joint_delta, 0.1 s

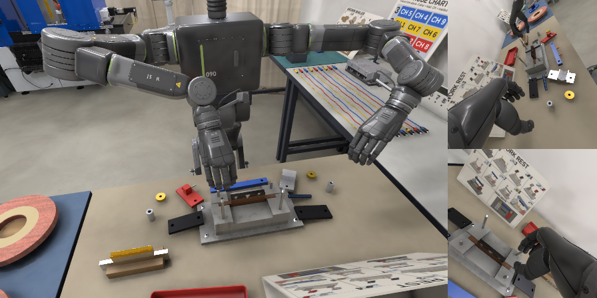R joints 108 32 -114 118 58 -62 91, 450 -57 177, -1 6 -100, 99 14 0, 26, tips 15 27 124, 21 67 125, 4 68 125, -13 69 122, -28 71 109. L joints 98 74 -101 96 121 -62 -53, 436 334 184, 0 -1 -100, -40 92 -1, 57, tips 15 -11 125, 21 -83 126, 4 -83 126, -13 -83 122, -28 -85 110. Torso joints 383. Base. Camera 895 -127 638, -77 11 -63, 17 98 -3

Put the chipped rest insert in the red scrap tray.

R467395504447482478526501t500501500i500499500m499500500r500500500l500499500 L500497505485515471463501t500501500i500500500r500500500l500500500
